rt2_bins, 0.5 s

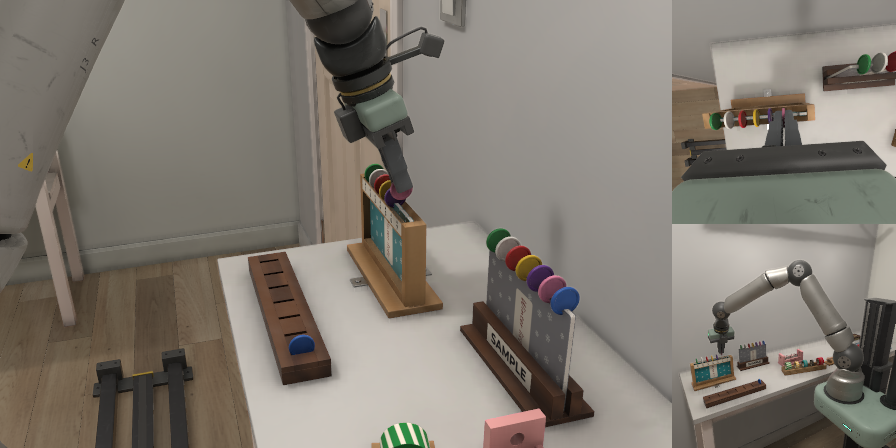R 414 -457 163, 0 -32 -95, -100 0 0, 3. Base. Camera -355 -192 473, 89 -21 -41, -24 -97 -4

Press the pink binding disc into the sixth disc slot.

0 127 128 114 128 128 128 255 128 128 128
